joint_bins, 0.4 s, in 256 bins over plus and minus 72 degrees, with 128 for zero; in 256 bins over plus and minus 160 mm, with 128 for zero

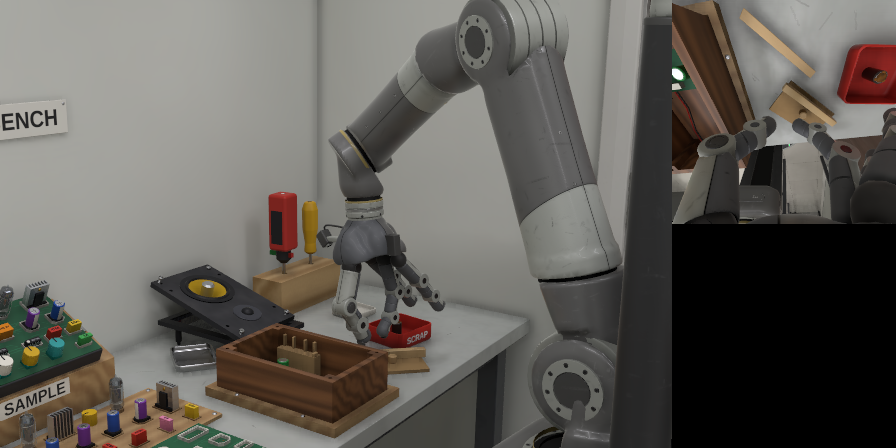R joints -5 14 -23 109 -17 75 52, 492 -128 873, -11 0 -99, -6 -100 1, 21, tips 0 -23 175, 30 124 157, 0 22 178, -30 125 157. Torso joints 573. Base. Camera -342 869 1341, 66 -72 -23, -74 -68 1

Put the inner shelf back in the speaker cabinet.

128 124 120 138 139 111 169 36 128 128 128 128 128 128 128 128 128 128 128 128 128 128 128 128
